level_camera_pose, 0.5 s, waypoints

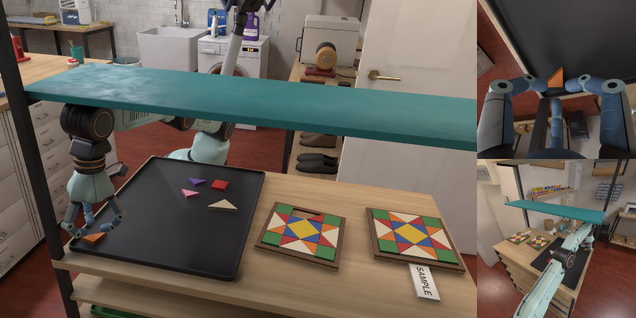R -299 512 613, -8 99 -9, 53 -4 -85, 31, tips 0 -23 133, 20 12 132, -20 12 132. Base. Camera 547, 2 47 88, 100 -4 0
R425628403492599491553496415031t500500500i500500500m500500500 B500500500

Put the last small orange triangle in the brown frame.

R425634403493599493553498415031t500499500i499500500
